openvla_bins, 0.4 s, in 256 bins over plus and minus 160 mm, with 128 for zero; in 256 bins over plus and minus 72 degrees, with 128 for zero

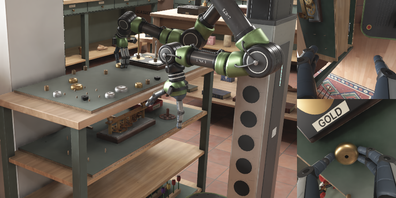R -138 -177 2252, -2 95 30, 48 28 -83, 52, tips 0 -36 145, 12 34 146, -12 32 146. L 60 54 1681, -34 80 50, 73 56 -40, 126, tips 0 75 145, 12 -74 147, -12 -74 147. Base. Camera 565, 3 -95 -31

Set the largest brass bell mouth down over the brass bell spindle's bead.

130 95 118 128 128 128 73 128 129 128 128 127 128 128 127 128 128 128 128 128 128 128 255 128 128 128 128 128 128 128 128 128 128 128 128
